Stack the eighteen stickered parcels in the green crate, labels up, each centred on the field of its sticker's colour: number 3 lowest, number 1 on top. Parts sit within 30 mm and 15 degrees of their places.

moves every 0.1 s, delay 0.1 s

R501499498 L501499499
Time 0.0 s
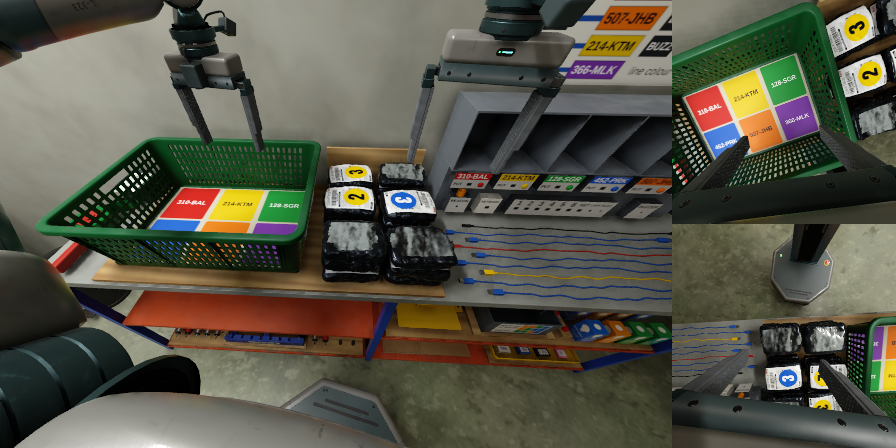C548 R552557331500600500403500526128e623509289 L441569370500600500597500474128e376516317 E515547

B501503502
B502511506
B504522512
B505533518
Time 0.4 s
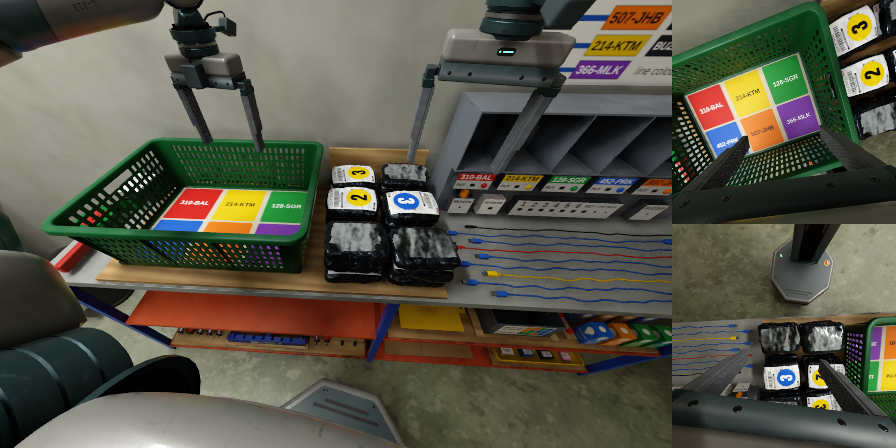C548 R552557332499600500403499526128e621509289 L441569371499600500597500474128e374516318 E515547

B507543524
B508552529
B509559533
B510564536
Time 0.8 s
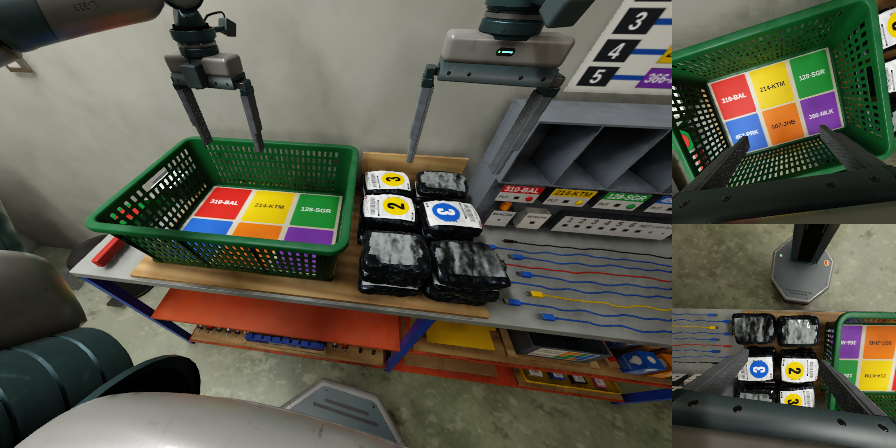C548 R552557331500600500403500526128e622509289 L441569370500600500597500475128e375516317 E515547

R499499499 B510568537
B510569538
B510568538
B510565537
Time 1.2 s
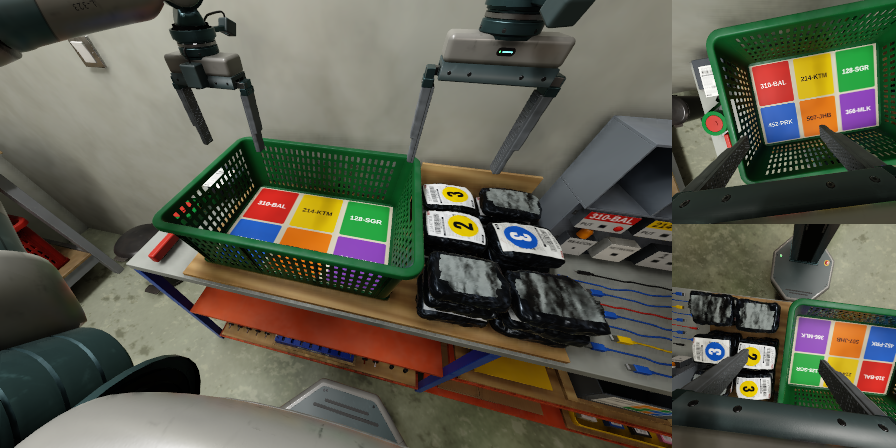C548 R552557331500600500403500526128e623509288 L441569370500600500597500474128e376516317 E515547

B509561534
B508554530
B508546526
B506536521
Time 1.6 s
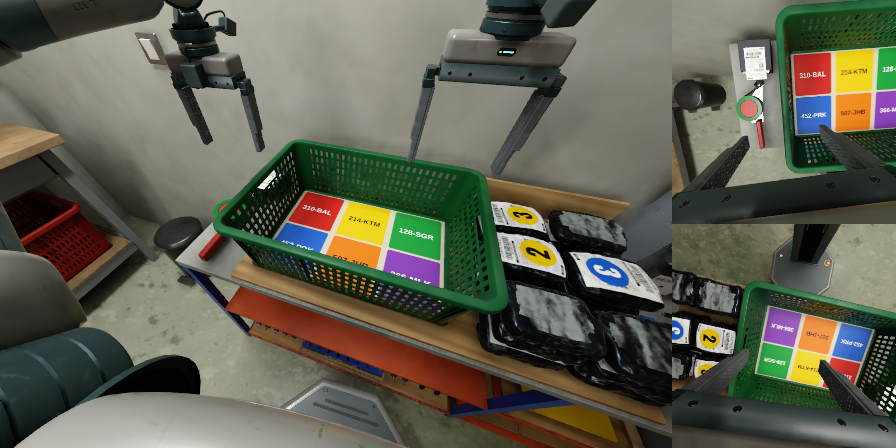C548 R552557331500600500403501526128e624509288 L441569370501600500597499474128e377515317 E515547

B505526515
B503514508
hold
hold
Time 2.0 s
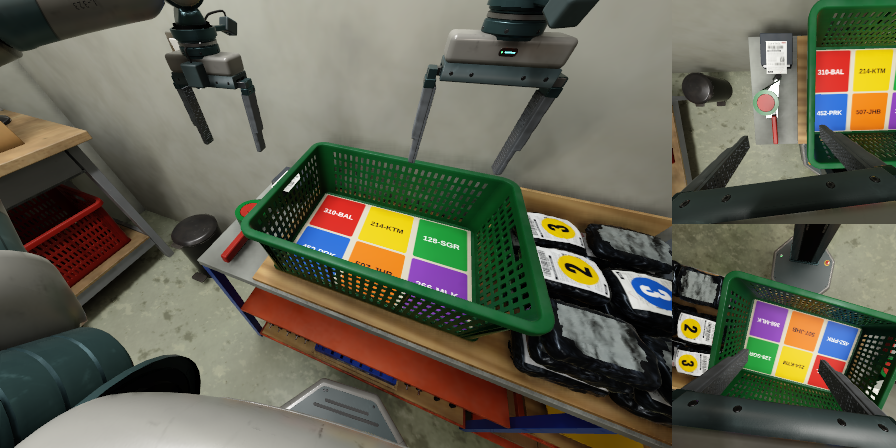C548 R553557331500600500403501526128e624509288 L442569370500600500597499474128e377515317 E515547

hold
hold
hold
hold
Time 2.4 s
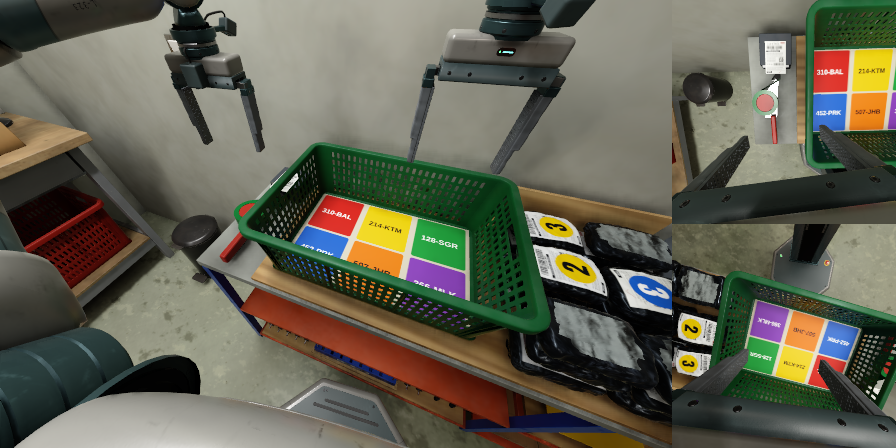C548 R552557332500600500403500526128e622509289 L441569370500600500597500474128e376516317 E515547

hold
hold
E499500
E483499
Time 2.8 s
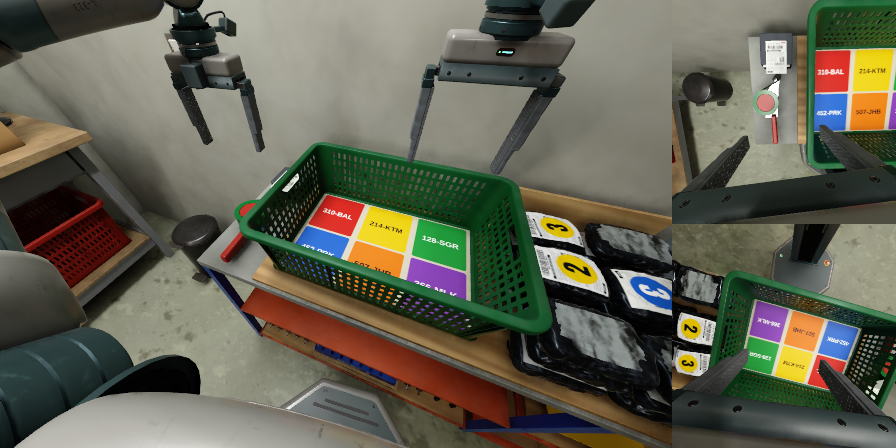C548 R552557332500600500403500526128e622509289 L441569370500600500597500475128e376516317 E515547

E454498
E421497
E398496
E393496
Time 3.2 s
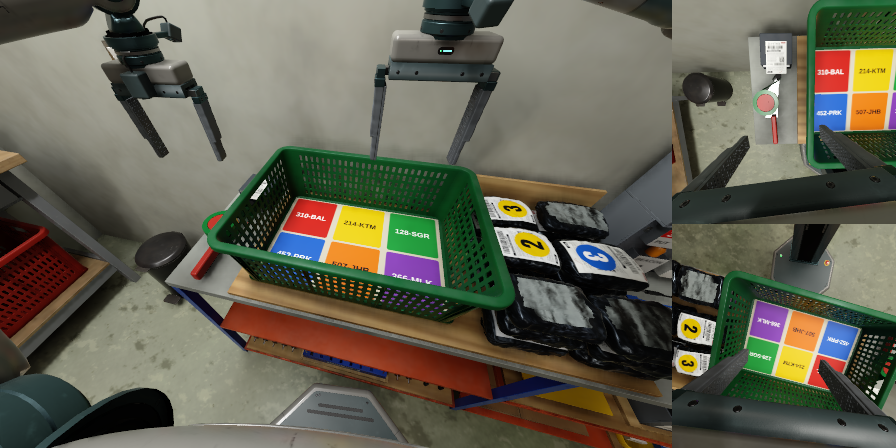C547 R523557341500600500400500500128e603510318 L406569350500600500600500500128e357516282 E500546

E410497
L501499499 E443498
hold
hold
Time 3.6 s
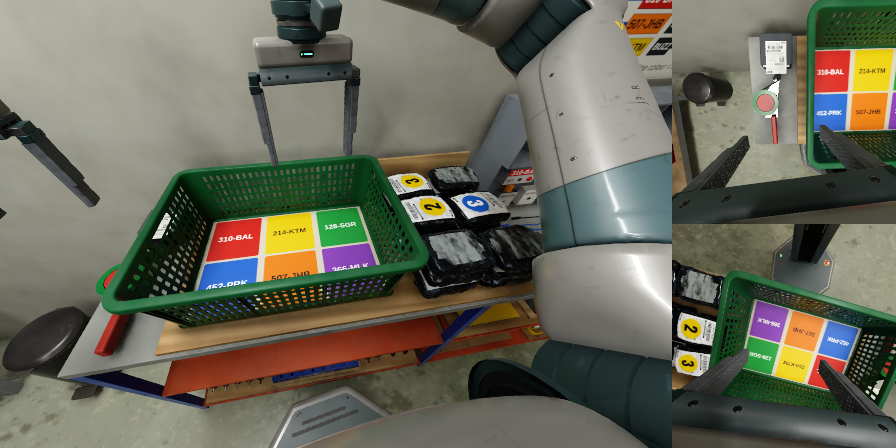C546 R487558342500600500405500470128e570510344 L373570316500600500595500530128e346516236 E482546

hold
hold
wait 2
R522505506500508500500
R543511513500516500500
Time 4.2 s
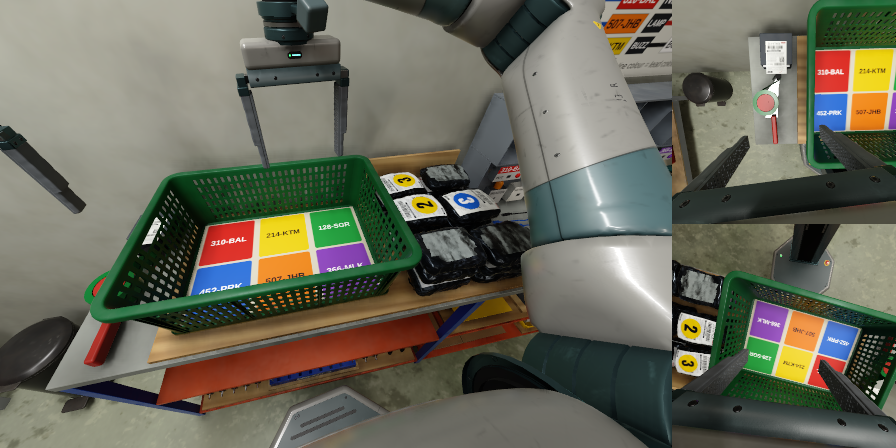C546 R487558342500600500404500470128e570510345 L372570314500600500595500531128e346516234 E482546

R561516519500522500500
R566517520500524500500e561515491
R565517520500525500500
R564516519500525500500
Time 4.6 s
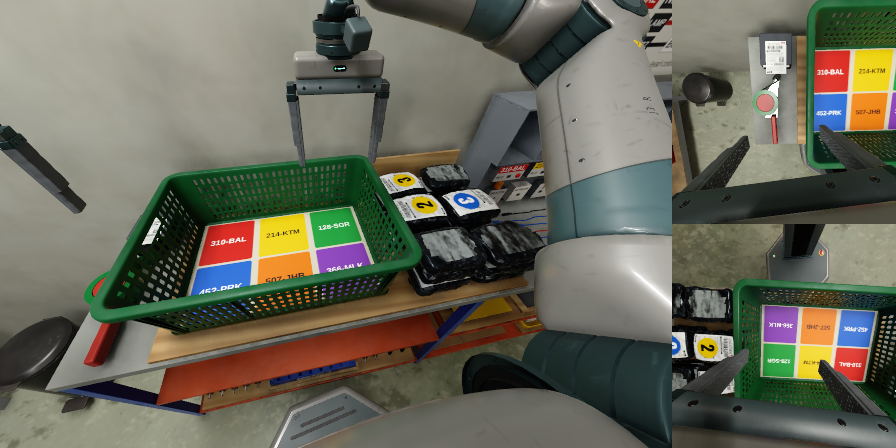C546 R507564349500600500400500497128e590515342 L372570314500600500595500531128e346516234 E482546

R564517519500524500500
R565517519500524500500e554520481
R565517520500524499500
R564516520500525499500
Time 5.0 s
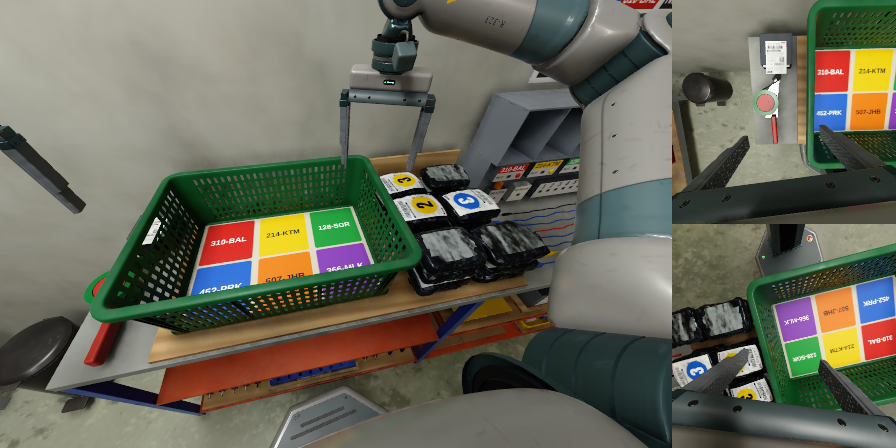C546 R529570356500600500403500525128e609522335 L372570314500600500595500531128e346516234 E482546

R564517520500524499500
R564517520501524499500
R564517520501524500500e540520474
R564517519501525500500e536518474
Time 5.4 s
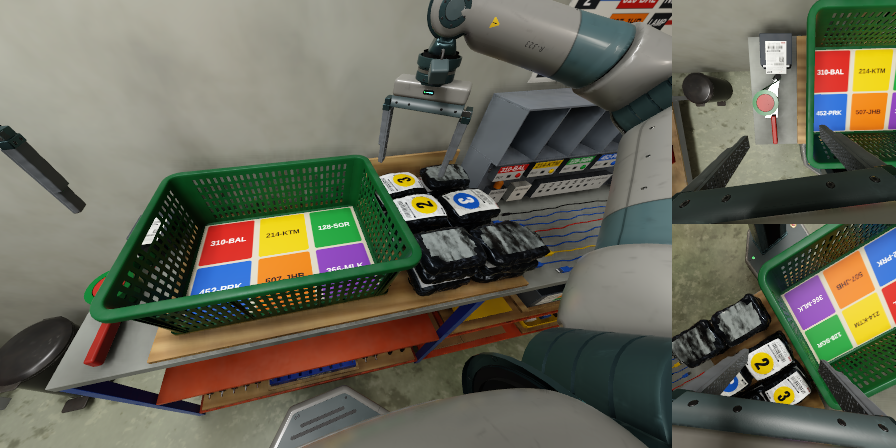C546 R550576363500600500414500552128e625530327 L372570314500600500595500531128e346516234 E482546

R564517519500525500500e534519474
R564517519500524499500e530520476
R564517520500524499500e526518477
R564517520500524499500
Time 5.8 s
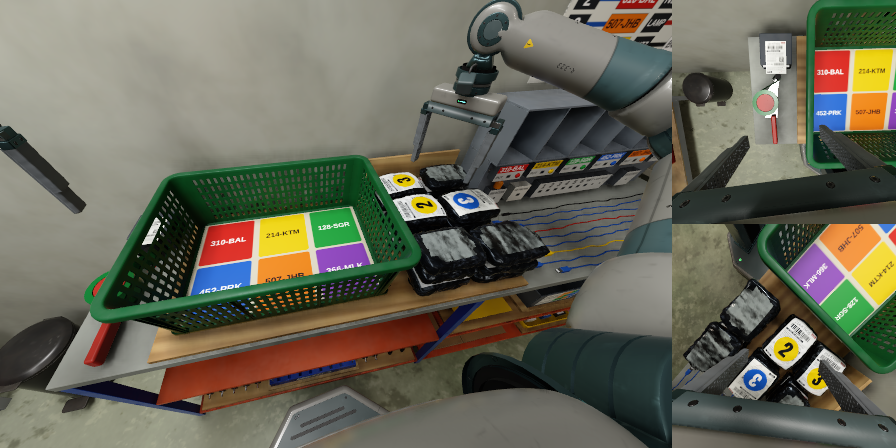C546 R572582370499600500433500574128e636537318 L372570314500600500595500531128e346516235 E482546

R564517520500524499500
R563518519501524499500
R562522519501524499500
R559527518501523499500
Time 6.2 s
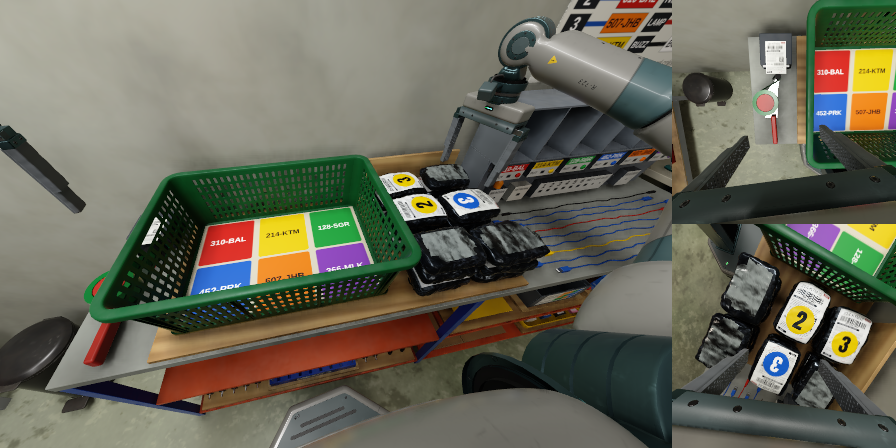C546 R593588377500600499456500590128e643542311 L372570314500600500595500531128e346516235 E482546

R551538515501520499500
R539545512501515499500
R524537507501509499500
hold
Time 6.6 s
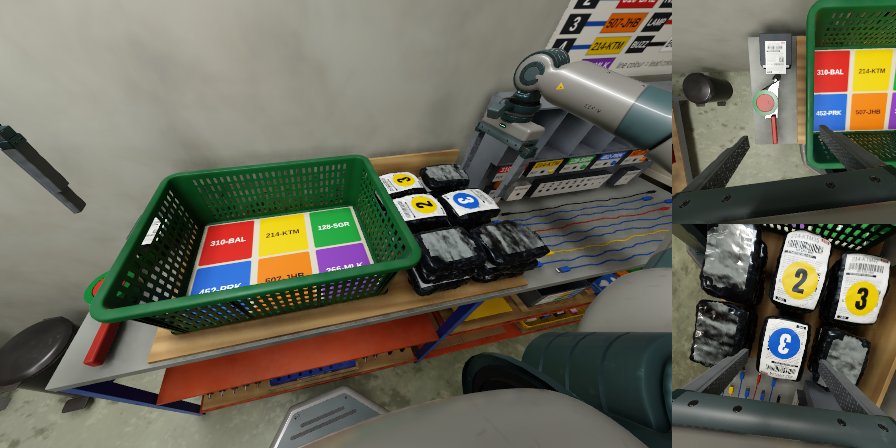C546 R608602381500600499475501597128e646548307 L372569315500600500595500531128e345516235 E482546

hold
hold
hold
R499499499
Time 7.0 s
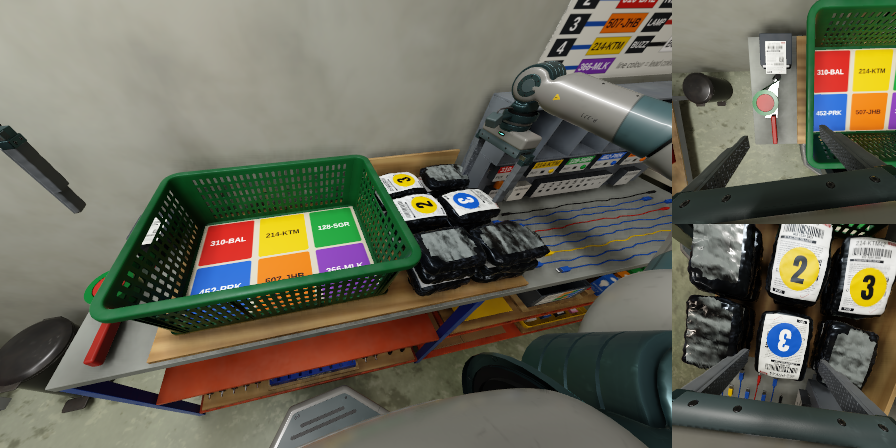C546 R609603382500600500476500597128e646548306 L372570315500600500595500531128e346516235 E482546

hold
hold
R498498498
hold
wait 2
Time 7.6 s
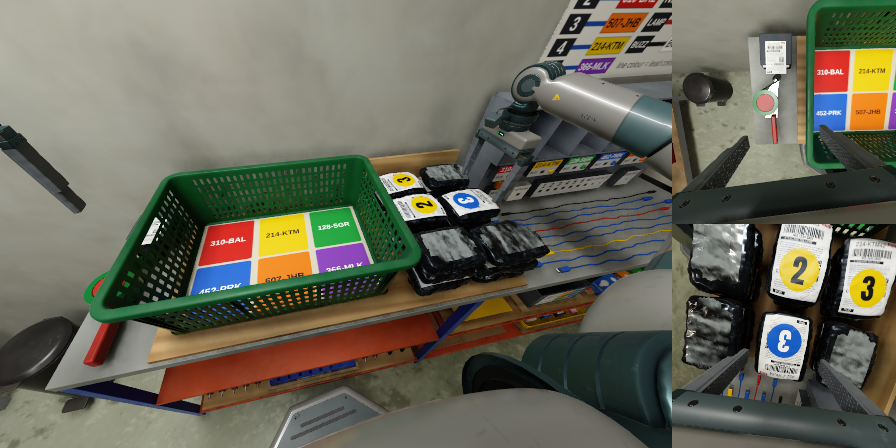C546 R608603382500600500476500597128e646548306 L372570315500600500595500531128e346516235 E482546

hold
R501510498500501500500
R503522497e502503497
R503532497e502503497
R503533498500501500500e502506498
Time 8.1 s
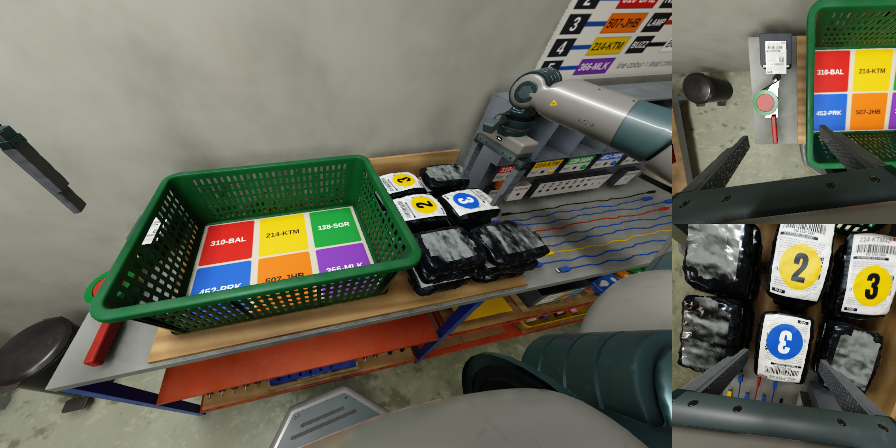C546 R609609381500600500476500597128e647549305 L372570315500600500595500531128e346516235 E482546

R501531498e500505500
R501528498
R500525499
R500521499
